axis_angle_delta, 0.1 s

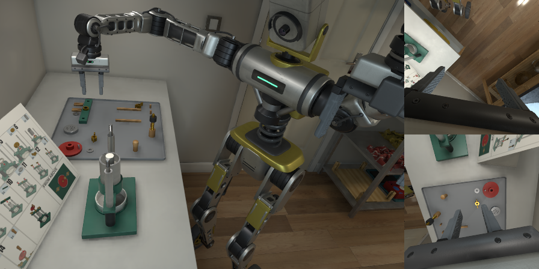R 455 -432 263, 4 8 -100, 89 -45 0, 42. L 415 342 535, 0 0 -100, 0 100 0, 110. Base. Camera 813 385 739, -62 -53 -57, -72 67 17

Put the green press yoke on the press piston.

right position: -1.7 -5.9 -1.0; rotation: 0.02 -0.02 -1.00 21.0
left position: 0.0 0.0 0.0
base: 0.0 0.0 0.0
